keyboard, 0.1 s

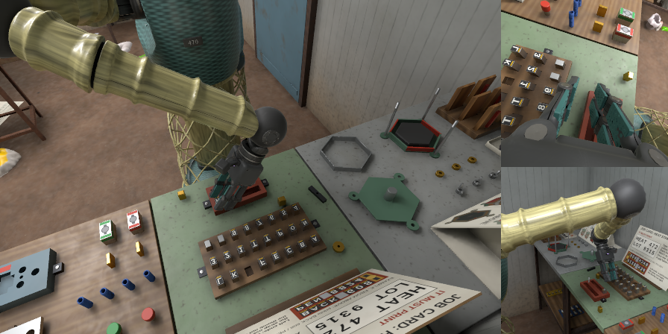R -109 580 390, -52 83 -22, -38 1 93, 30. Base. Camera 1529, -5 76 65, 100 6 0

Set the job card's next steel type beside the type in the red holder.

> d17 s18
